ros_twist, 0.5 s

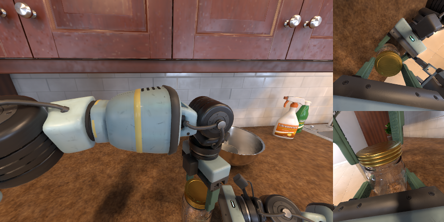R 425 -107 963, 25 95 -21, 97 -25 1, 81. L 423 -116 1044, -1 0 -100, -96 -29 1, 72. Camera 210 -9 1344, 93 -10 -34, -10 -99 0

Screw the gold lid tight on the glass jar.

right_twist: {linear: {x: 0.000, y: 0.000, z: 0.000}, angular: {x: 0.00, y: 0.00, z: 0.00}}
right_gripper: {position: 0.071}
left_twist: {linear: {x: 0.000, y: 0.000, z: -0.004}, angular: {x: 0.00, y: 0.00, z: -0.78}}
left_gripper: {position: 0.062}
